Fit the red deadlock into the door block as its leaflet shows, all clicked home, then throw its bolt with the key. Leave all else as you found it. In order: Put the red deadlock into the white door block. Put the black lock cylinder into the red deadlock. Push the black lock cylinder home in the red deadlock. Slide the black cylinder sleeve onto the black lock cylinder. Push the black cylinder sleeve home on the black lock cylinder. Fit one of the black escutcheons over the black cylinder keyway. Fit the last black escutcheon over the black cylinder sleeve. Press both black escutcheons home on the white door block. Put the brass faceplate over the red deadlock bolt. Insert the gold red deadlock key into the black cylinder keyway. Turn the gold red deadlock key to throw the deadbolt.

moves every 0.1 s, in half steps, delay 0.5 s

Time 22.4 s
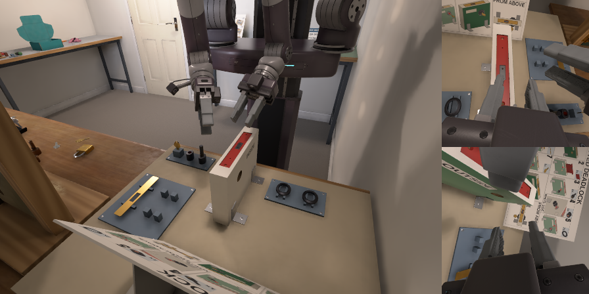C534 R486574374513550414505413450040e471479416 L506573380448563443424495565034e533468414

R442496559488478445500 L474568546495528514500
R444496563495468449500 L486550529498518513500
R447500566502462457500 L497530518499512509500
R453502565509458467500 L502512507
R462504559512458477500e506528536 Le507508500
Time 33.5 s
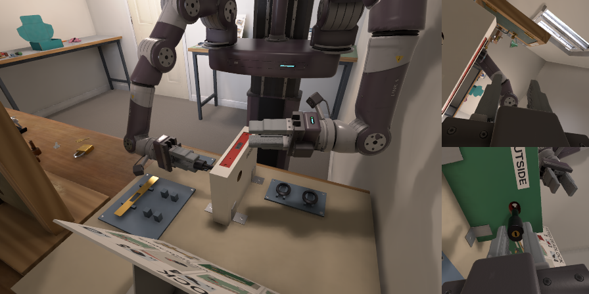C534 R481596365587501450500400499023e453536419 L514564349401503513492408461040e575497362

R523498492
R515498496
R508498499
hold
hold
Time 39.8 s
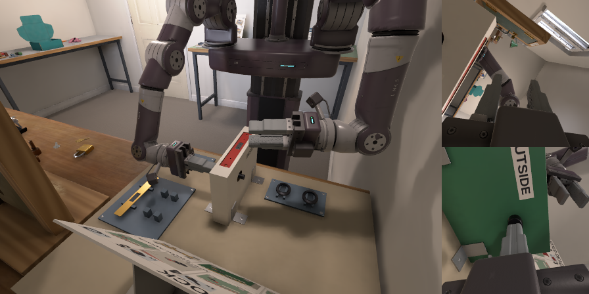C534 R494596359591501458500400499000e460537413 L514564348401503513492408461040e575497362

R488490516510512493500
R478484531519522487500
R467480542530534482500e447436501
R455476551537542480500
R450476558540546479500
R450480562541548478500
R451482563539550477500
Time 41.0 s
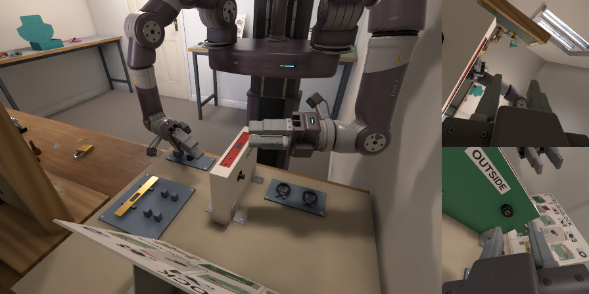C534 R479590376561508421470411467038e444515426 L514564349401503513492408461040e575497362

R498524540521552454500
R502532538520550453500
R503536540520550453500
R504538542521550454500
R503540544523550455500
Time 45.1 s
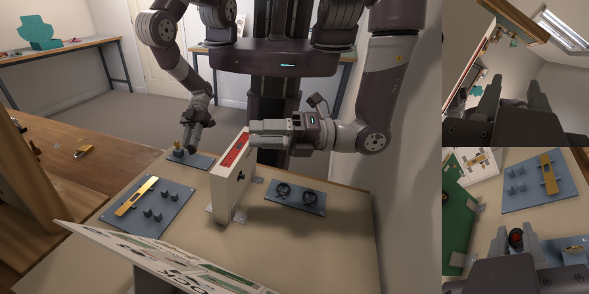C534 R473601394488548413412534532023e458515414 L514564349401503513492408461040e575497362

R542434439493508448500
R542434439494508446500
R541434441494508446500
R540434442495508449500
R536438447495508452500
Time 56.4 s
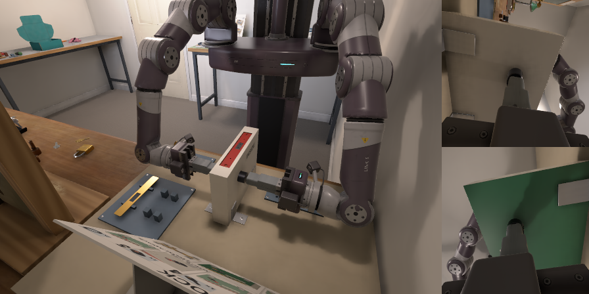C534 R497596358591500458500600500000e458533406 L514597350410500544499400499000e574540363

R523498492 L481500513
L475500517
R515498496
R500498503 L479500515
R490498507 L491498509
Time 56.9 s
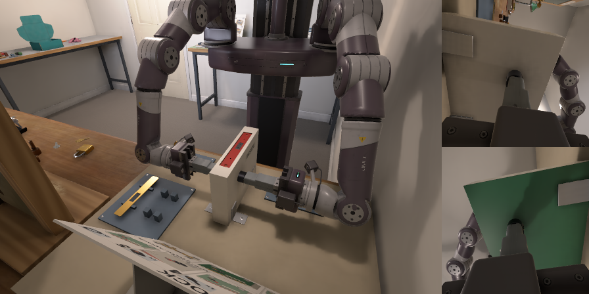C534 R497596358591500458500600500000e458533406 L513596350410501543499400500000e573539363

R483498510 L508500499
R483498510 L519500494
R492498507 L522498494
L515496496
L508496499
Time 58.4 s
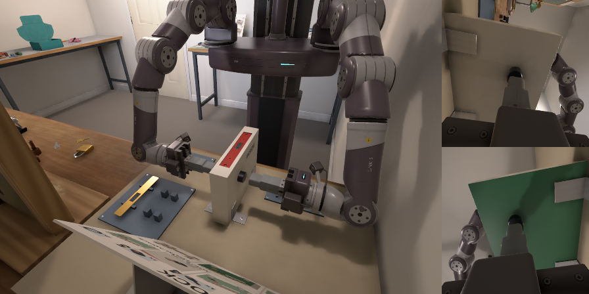C534 R493595359589501455499600500000e455529407 L516596349409502542498400503027e575536362

R549434494501534543500 L542492476450472463500
R565448493505526544500 L549492474452474460500
R576462491511520543500 L554490470453476459500
R583480491517514542500 L561486468455478457500
R588494495524510542500 L564484467459480455500
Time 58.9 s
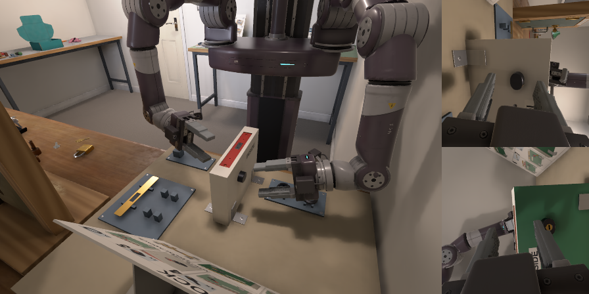C534 R492576360563518425472596500058e460494408 L521595345406531511475410535058e579509362

R588512498532502538500 L568482465460480453500
R588528502540496534500 L570480462461482455500e497458548
R582546506545494530500 L572478459464482454500
R575560510548490525500 L573474457467484454500
R562576513551490522500 L573472457469486455500
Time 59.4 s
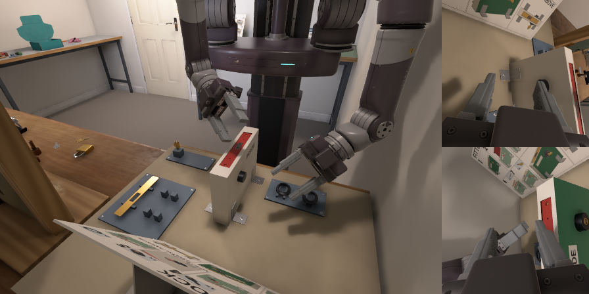C534 R511567357534546418437576517058e495470409 L536592337425560471437448557058e581489371

R550588517554490522500 L572470456471486454500
R539596518553492519500 L567470459475488457500
R527600520550494519500 L559472466479490460500
R516600522547498517500 L543478475484492471500
R512592521541498515500 L525484483490494483500
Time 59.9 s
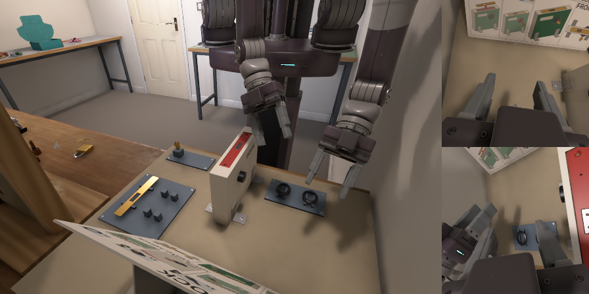C534 R533579358519581445418544536058e517467410 L556587327460570441416498555058e581480382

R505566516530500510500 L510488490494498491500
R500540510518500506500
R498516506
hold
hold
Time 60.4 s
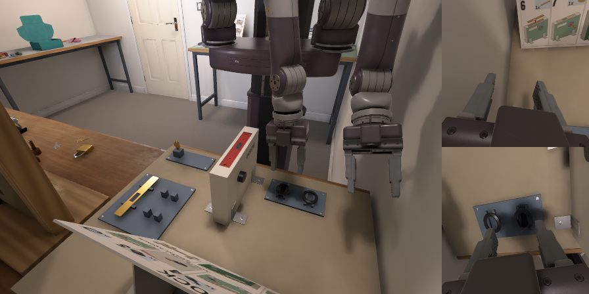C534 R542606362504599489411509545058e527490399 L571582319488567427418535545058e581478386

hold
hold
hold
L497498500
R498500503
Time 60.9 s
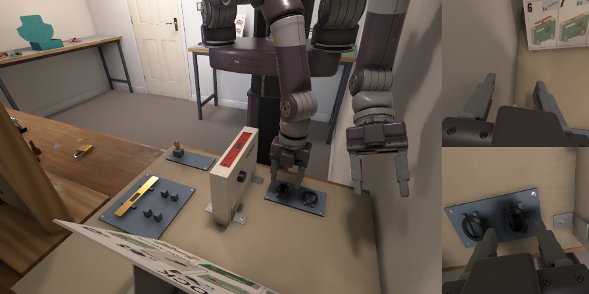C534 R543613363500600500411500545058e528497398 L572581318490566426419537544058e580478386

hold
hold
hold
R499502502500498500496
R497508500499496502500
R496516502499496502500
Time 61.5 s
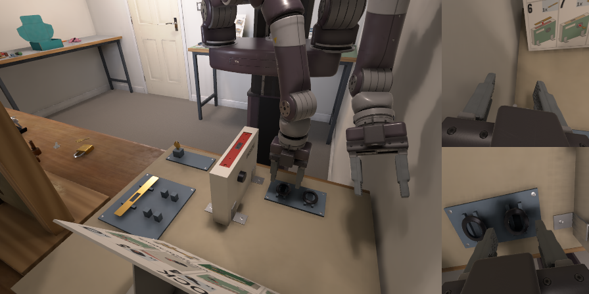C534 R542614363501600500411500545058e528497398 L572581318490566426419537544058e580478386

R496520502499496502500
R497522500500496500500
R499520502500498500500
R499514502
R499506502
R499502502
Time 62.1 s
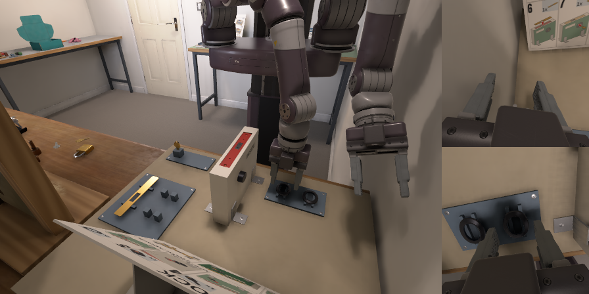C534 R542616363500600500409500542054e528500397 L572581318490566426419537544058e580478385

hold
hold
hold
R499498504500500500460
R499498504500500500460
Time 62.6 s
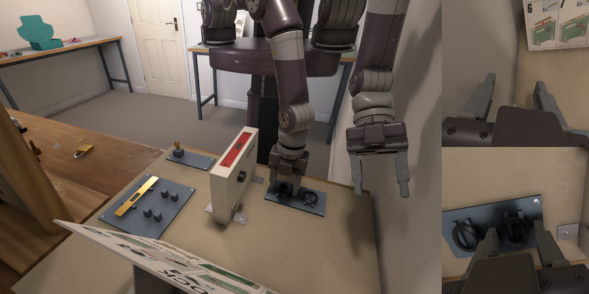C534 R542620363499600500409499541054e528503397 L572581318490566426419537544058e580478385

R499498502500500500460
R499498502500500500490
R499494502500500500490
R499488502500500500490
R499470502497502498500 L499502509503498500500
R498446499489504495500 L497508518509494501500
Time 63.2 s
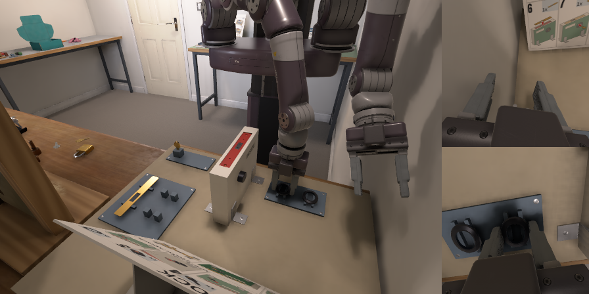C534 R542621363499600500409499541040e528504397 L572581318490566426419537544058e580478385

R499422494480508490500 L494524535519496501500
R496402492471512486500 L490544557531500498500
R489392492463514483500 L483558577543502499500
R480390490457516481500 L475564586552498500500
R469396492453516480500 L469566586554494500500
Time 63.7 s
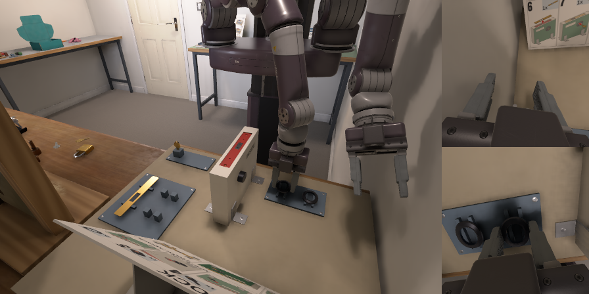C534 R542614363501600496409503542040e527497398 L572582319491568427418536544058e580478386

R458404494451514482500e462432535 L465568586556490498500e485510489
R454420496454510481500 L467560572551490498500
R454440499459508482500 L472548556542492493500
R456454503463508483500 L475542544535496493500
R448460504464506481500 L479532532525498493500
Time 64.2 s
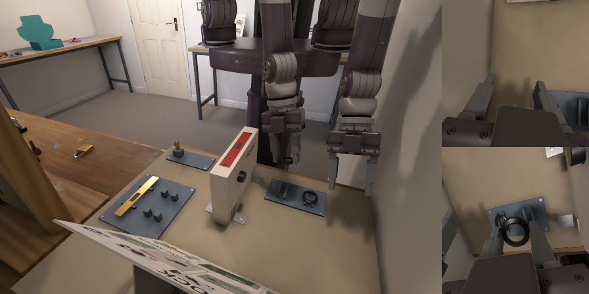C534 R538587360514591461418533547040e520471408 L567598339492591459416516552058e575479383

R436464506462504477500 L484522525518500496500
R427470509460502471500 L490514520512500497500
R416480510460502466500 L496508512
R410496511465498462500
R411512510471494459500
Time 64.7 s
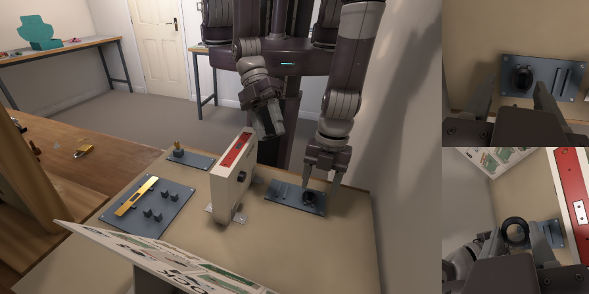C534 R525571360524567429430562535040e509464412 L560611353499600495414502550058e568488378

R417530509479486457500
R426546506488478459500 L500498503
R440560504499468464500
R458572499507458470500
R477578498515450479500
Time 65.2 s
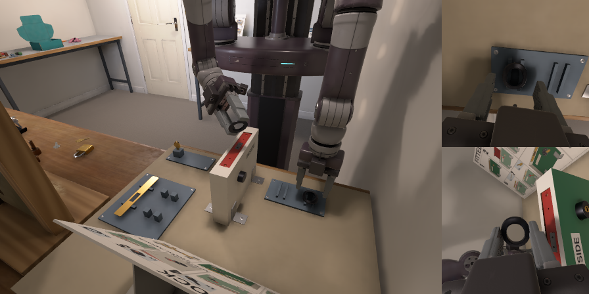C534 R504567362540531414455589511040e479481407 L559613355500600500414500550058e566490377

R494580495519446487500
R506570495519450494500
R516552495516462499500
R519530494510476503500
R516510495
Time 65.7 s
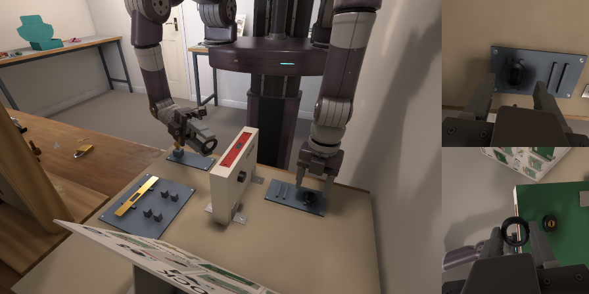C534 R490584361573513432484599502040e454508409 L559613355500600500414500550058e566490377

R512500497500498500500
hold
hold
hold
hold
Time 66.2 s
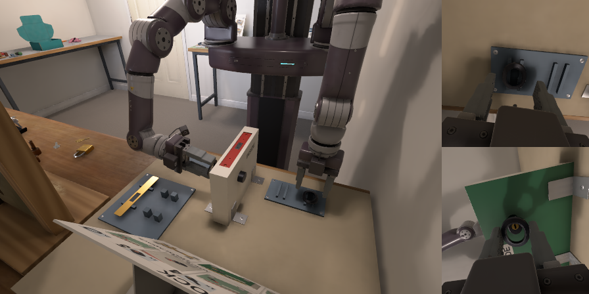C534 R493596359590517459485598509040e455523406 L559613355500600500414500550058e566490377

hold
R503498502
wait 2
R502498501
hold
L502498501500500500496
L502502501500498500500
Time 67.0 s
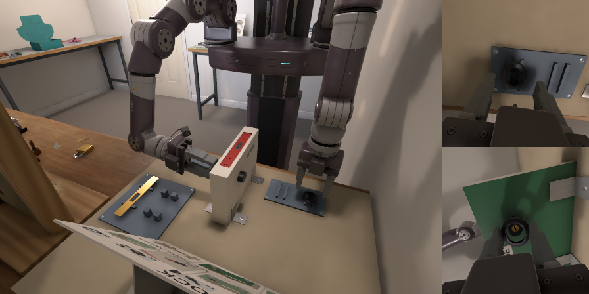C534 R494596359590517459485599509040e456523405 L559613355500600500414500550058e566490377

L502508501500496500500
L502516501500492500500
L503522502500490500500
L503524502
L502522501499498502500
L502514501
L502508501
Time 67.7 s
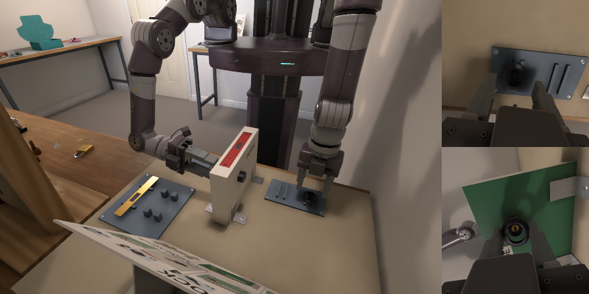C534 R494596359590517459485599509040e456523405 L559615355500600500413500548054e566492376

L500504503500500500500
hold
hold
hold
hold
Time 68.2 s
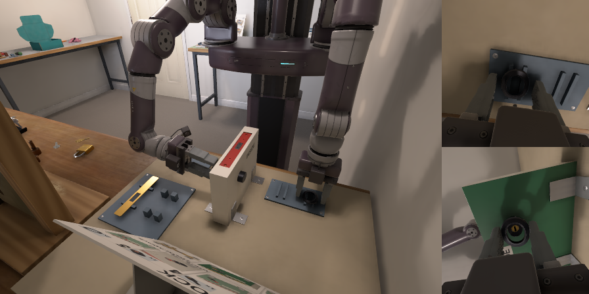C534 R494596359590517459485599509040e456523405 L560620355500600500411500545054e566496375

L502498501
L503498502
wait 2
L502498501500500500460
L502498501500500500460
L502500501500500500490
L500500503500500500490
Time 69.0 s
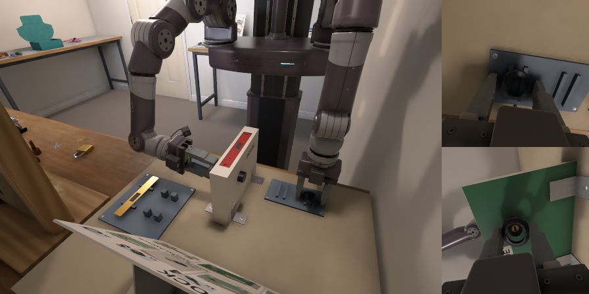C534 R494596359590517459485599509040e456523405 L560621355500600500411500545054e566497375

L499498502500500500490
L502494501
L500486500
L496476499490498503500
L489468495481496506500
L478468489469492512500e498474533
L467472484456488520500e497486542
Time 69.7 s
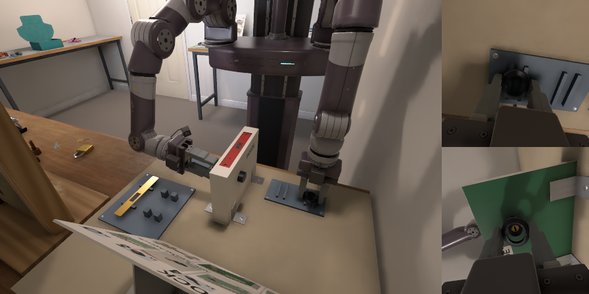C534 R494596359590517459485599509040e456523405 L560621355500600501411500545040e566496375

L455474480452484529500e495500541
Re502502501 L447474481453482540500e495512534
L439474482460482552500
L435474485470486562500
L437476488481492570500
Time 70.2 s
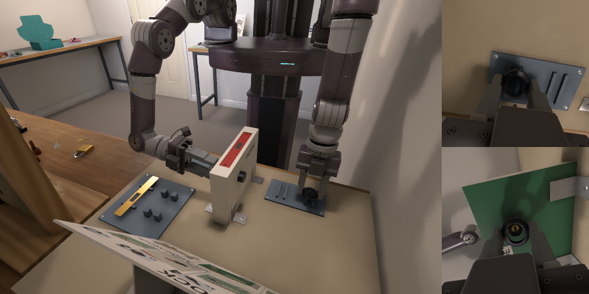C534 R494596359590517459485599508040e456523405 L556614353494598483409501541040e566490381

L442478495493498574500
L450480498504506572500
L456480500514516569500
L463480503520524564500
L469480505523532556500
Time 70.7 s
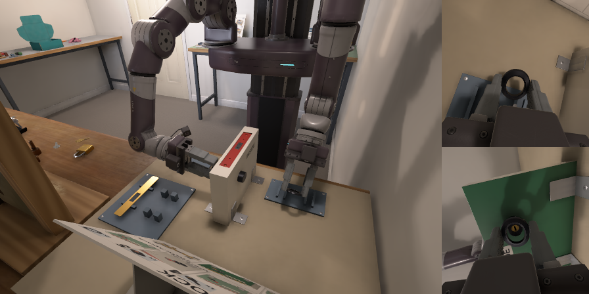C534 R494596359590517459485599509040e456523406 L541608348461576447408473529040e567497386

L474482506527540547500
L477482508532548538500
L478482506533554529500
L479484505533558519500
L479486505533558509500
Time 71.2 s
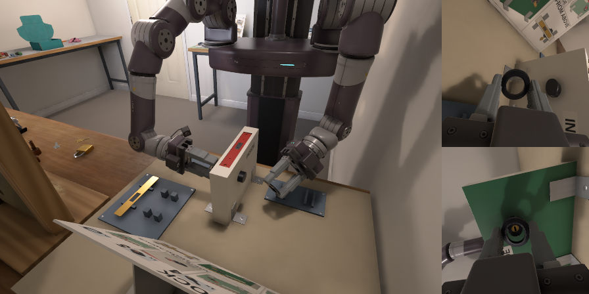C534 R494596359590517459485599509040e456523406 L528603347419542460445422530040e578511377

L479486505532556501500
L480490507524544498500
L477492511515530496500
L483494510507514498500
L490496507
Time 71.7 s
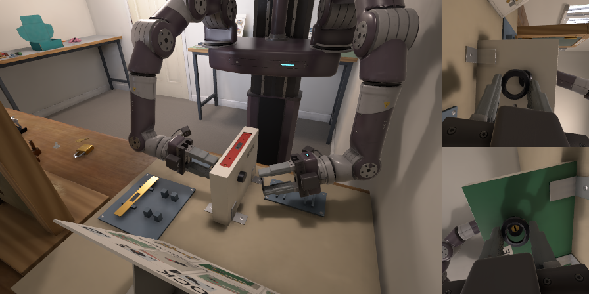C534 R494596359590517459485599509040e456523406 L521598348403521512482404520040e580524366

L494498505
hold
hold
hold
R504498501 L498498503
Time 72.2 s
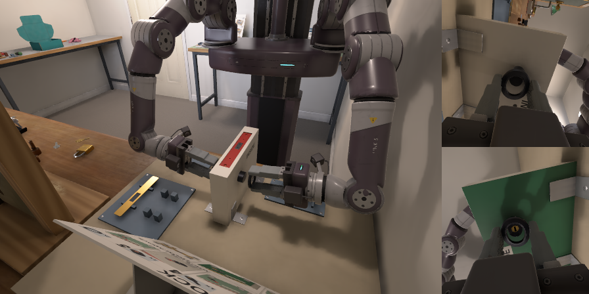C534 R494596359590517459485599509040e456523406 L516596349412518543484402509040e574530364

R508498499 L494498505
R512498497500498500500 L488498506
R515498493 L486498509
R514500495500500497500 L487500508
R508502499498500496500 L491502506500500503500
R507502500494500491500 L495502504504500508500
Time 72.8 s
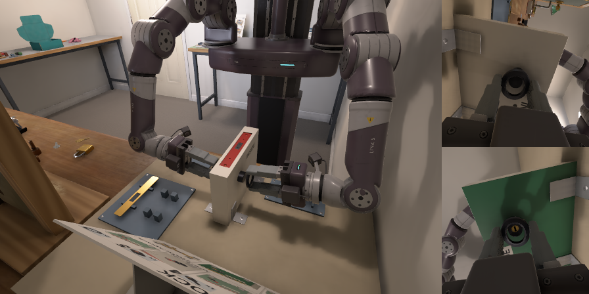C534 R494596359590517459485599509040e457523405 L515596350412518543484402509040e573530364

R508502499493500485500 L498502503507500515500
R508500499493500482500 L496500505507500518500
R508498499493500485500 L496498505507500515500
R506496499495502489500 L496496505505500511500
R503496500498500493500 L499496504504500508500
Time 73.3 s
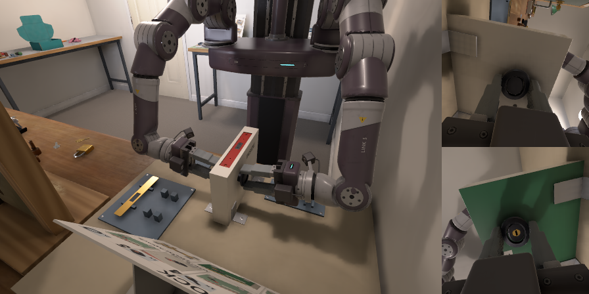C534 R497597357591514460488599507040e458526405 L512597351411517543485401508040e572532365

L499496504
L500498503
hold
hold
R500498503500502500510 L500498503500500500510
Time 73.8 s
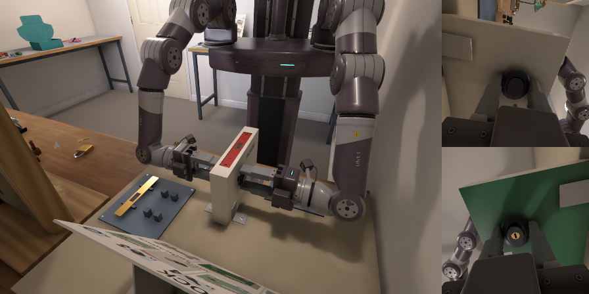C534 R499596357591500459501600502040e460534405 L511597352410503544498400502040e572541367

R500498503500502500507 L500498503500500500507
hold
hold
R500498503 L502498501
R498498503 L506498499
R494498505497500500500 L507498498
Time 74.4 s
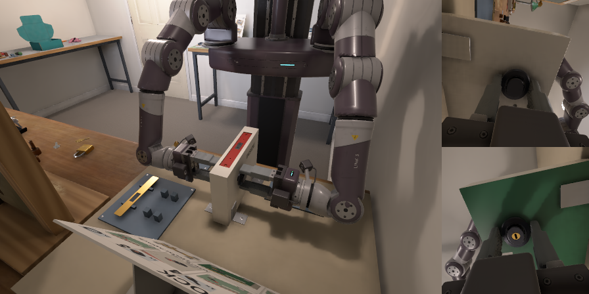C534 R499596357591499459502600502048e460534406 L510597352410501544499400501049e572541367

R491498506 L507498498501498498500
R491498506 L508498499
R492498507499502502500 L508496499e506508505
L506496499502500501500
R498498503
L500500503
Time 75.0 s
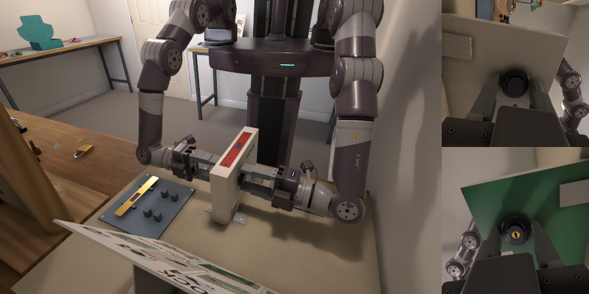C534 R497596357591499459501600501047e459535406 L511597351410501544499400501047e572541367

hold
hold
R503498502500500500480 L500498503500500500480
hold
hold
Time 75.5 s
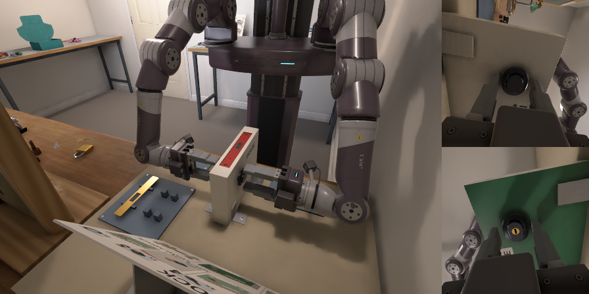C534 R496596358591499458501600500047e458534407 L513597351410501543499400500047e573542367

L502498501
hold
hold
R502498501
R503498500
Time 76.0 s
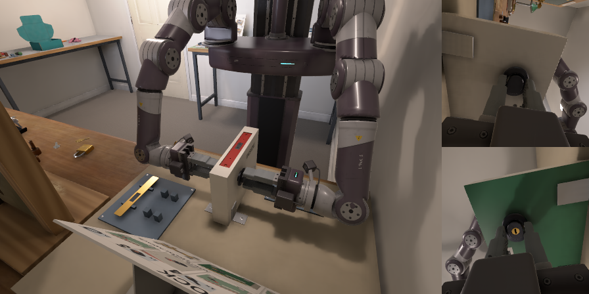C534 R496596358591499458501600500027e458534407 L513597351410501543499400500027e573542367

R506498499 L499498504
R511498498 L498498503
R516498495 L495498504
R520498493 L491498506
R520498493 L486498509
R523498492 L483498513
R519498494 L477498515
R508498499 L473498517
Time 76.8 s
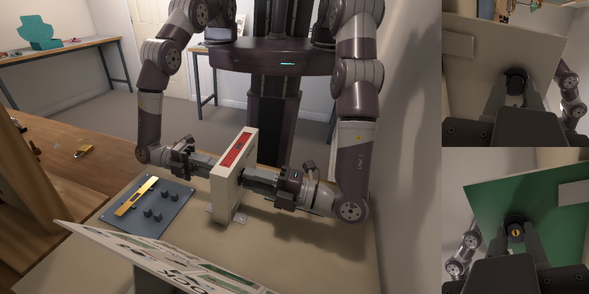C534 R498596357591499458501600500027e460534406 L512597351410501543499400500027e573542367

R495498504 L479498515
R480498510 L491498509
R468498516 L506498502
R471498516 L525498493
R486498509 L534498488
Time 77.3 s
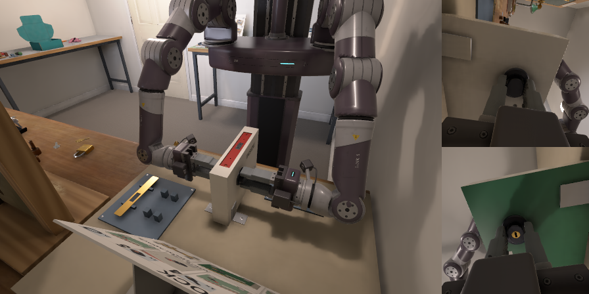C534 R498596357591500458501600500027e459534406 L511597351409501542499400500027e572542368

L528498488
L516498495
hold
hold
L500498503
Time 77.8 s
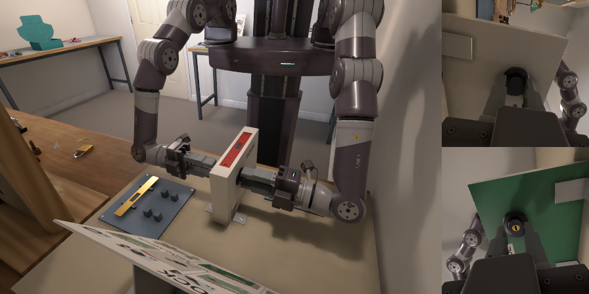C534 R492596360591499458501600500027e456535408 L513597350410501543499400500027e574543367

hold
R499500502499504502513 L503496500499494502500
R494500498496510505500 L506494499499486504500
R483500493493524512500 L508492496496474509500
R471502486492540521500 L511490491491456513500
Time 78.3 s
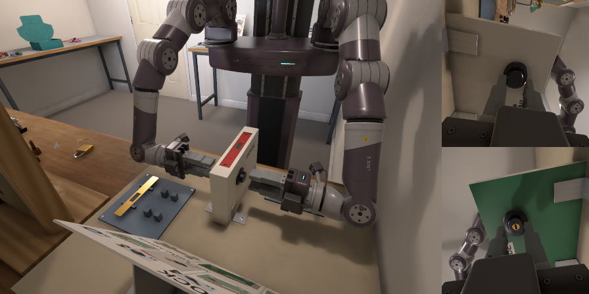C534 R492596359591499458501600500027e456535408 L516597349410501543499400500027e575543367

R462506485490552530500 L514486491485442511500
R456508485493558537500 L514486491479436505500
R453512486501558543500 L513490492472436494500
R453516490507556548500 L514492495467438484500
R452518495514548552500 L515492496467444471500
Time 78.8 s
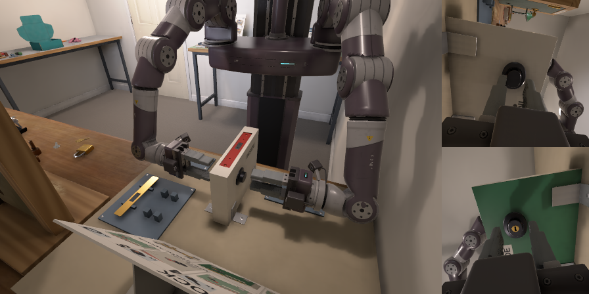C534 R490597358585503447494600497040e454529409 L517596348404497529504400502027e578538367

R452518497523542554500 L517494497467450461500
R453518500529536556500 L520494500467458451500
R450516503536528556500 L526490502467466444500
R449514505544520555500 L534488505469478438500
R448514507550514551500 L540486507471488434500
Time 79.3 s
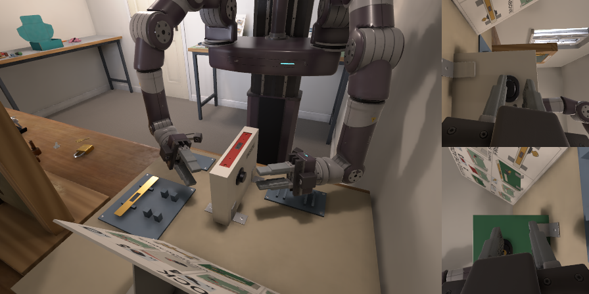C534 R478601354542528413457590509040e457514410 L520593346404501473491404527027e578523373

R447514508554504544500 L547482507472500433500
R446512510558496532500 L554478507475510432500
R446510510557490520500e506476495 L557476510475516435500e522424528
R446508510556486508500 L557474510476518441500
R442508512554484500500 L550476509481518454500
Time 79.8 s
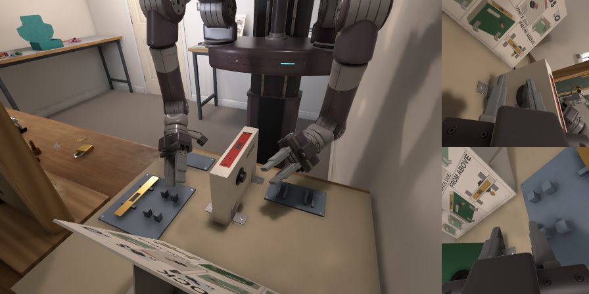C534 R464606355496564424426550546040e469499405 L528591346425531441438434543027e571503381

R445510512551482490500 L535482506487514471500
R449510510545482486500 L519490501492508484500
R449508510539486484500 L507494498
R460506511532490486500 L500496497498500499500
R476504510521494491500
